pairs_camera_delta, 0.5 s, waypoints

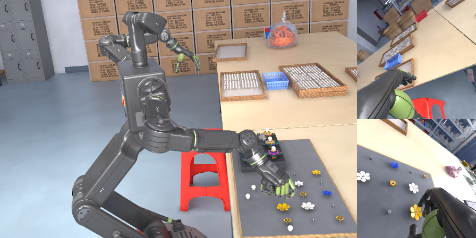R 328 261 1414, 8 93 35, 84 13 -53, 26, tips 17 19 107, 16 75 108, 6 43 74, -10 40 66, -21 39 60. L 49 -265 2282, 9 93 35, -97 16 -16, 96, tips 15 12 123, 21 -106 124, 4 -106 125, -13 -107 122, -28 -104 102. Base. Camera 815, -9 -93 -35

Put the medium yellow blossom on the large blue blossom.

R: position x=+6 y=+19 z=-27 rotation rx=-0.3 ry=-2.0 rz=-1.3 grip=+1 thumb thumb_x=+0 thumb_y=+0 thumb_z=+0 index index_x=+0 index_y=-1 index_z=+0 middle middle_x=+0 middle_y=+0 middle_z=+0 ring ring_x=+0 ring_y=+0 ring_z=+0 little little_x=+0 little_y=+0 little_z=+0 | L: position x=+0 y=+0 z=+0 rotation rx=+0.0 ry=+0.0 rz=+0.1 | base forward=+0 left=+0 turn_left=+0.0
